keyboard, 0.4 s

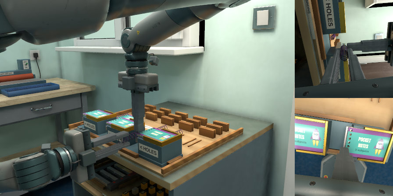R -34 264 750, -1 100 0, 69 0 -72, 0. L -77 286 708, 73 0 68, -5 -100 5, 20. Base. Camera 360, -1 23 97, 100 3 0

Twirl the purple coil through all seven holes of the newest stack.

R> r6 L> r1 w1 i17 j16 x1
